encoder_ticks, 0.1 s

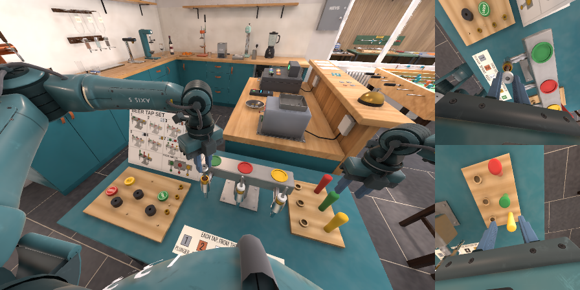R joints 111 63 -123 104 -84 74 -137, 441 -340 186, 0 0 -100, -10 -100 0, 46. L joints 104 37 -99 113 -79 85 -56, 395 114 260, -1 0 -100, 75 -66 -1, 23. Torso joints 453. Base. Head 11 40. Camera 113 16 591, 75 15 -64, 19 -98 0
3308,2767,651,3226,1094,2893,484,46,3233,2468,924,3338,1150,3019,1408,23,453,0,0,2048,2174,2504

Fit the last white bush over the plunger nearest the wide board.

3308,2766,651,3226,1094,2893,484,46,3211,2467,910,3343,1123,3000,1412,0,453,0,0,2048,2173,2504
